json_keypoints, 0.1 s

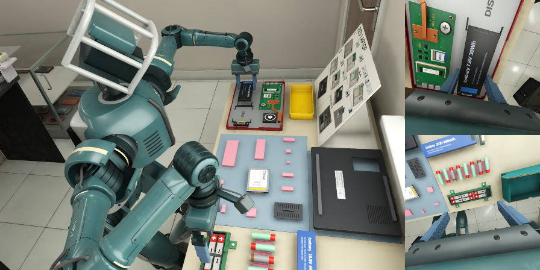R 351 -325 254, -1 0 -100, 0 -100 0, 110. L 317 513 51, 0 -1 -100, -100 0 0, 55. Base. Camera 507 -690 866, -26 71 -66, 97 21 -15
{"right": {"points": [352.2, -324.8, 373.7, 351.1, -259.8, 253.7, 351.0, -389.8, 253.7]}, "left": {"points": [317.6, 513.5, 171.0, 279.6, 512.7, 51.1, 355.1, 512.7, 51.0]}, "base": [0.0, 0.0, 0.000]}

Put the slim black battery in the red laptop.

{"right": {"points": [352.4, -324.9, 373.5, 351.4, -259.9, 253.6, 351.3, -389.9, 253.5]}, "left": {"points": [314.9, 521.6, 158.5, 279.4, 521.6, 38.6, 349.8, 521.4, 38.4]}, "base": [0.0, -0.1, 0.000]}
